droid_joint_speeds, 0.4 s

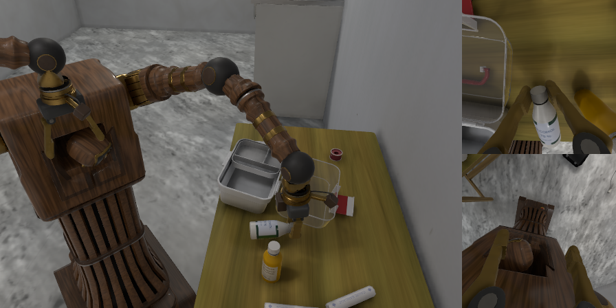R joints 159 17 72 119 -28 -73 80, 232 -25 287, 0 -1 -100, 0 -100 1, 100. L joints 118 18 15 57 -30 -63 -119, 604 351 68, 0 9 -100, 83 -55 -4, 24. Torso joints 253. Camera 972 -125 758, -63 47 -61, 60 80 -1

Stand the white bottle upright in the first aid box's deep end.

[0.00, 0.00, 0.00, 0.00, 0.00, 0.00, 0.00, 0.00, 0.40, -0.60, -0.46, 0.29, -0.23, -0.32, 0.87, 1.00, 0.000]
